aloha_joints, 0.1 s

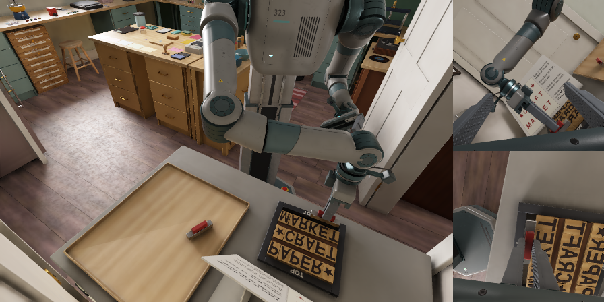R joints 68 3 -89 84 -112 88 17, 550 97 915, 0 -1 -100, 90 -44 0, 13. L joints -42 13 -4 137 111 -21 36, 360 130 1059, 83 -54 15, -32 -67 -67, 128. Torso joints 847. Base. Camera 968 -223 1530, -75 1 -66, 0 100 2
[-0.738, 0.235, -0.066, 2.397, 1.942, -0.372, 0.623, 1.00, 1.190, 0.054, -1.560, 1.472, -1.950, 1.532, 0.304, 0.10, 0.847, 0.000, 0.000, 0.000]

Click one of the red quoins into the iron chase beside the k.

[-0.737, 0.237, -0.068, 2.397, 1.939, -0.369, 0.625, 1.00, 1.187, 0.043, -1.559, 1.462, -1.953, 1.523, 0.298, 0.00, 0.847, 0.000, 0.000, 0.000]
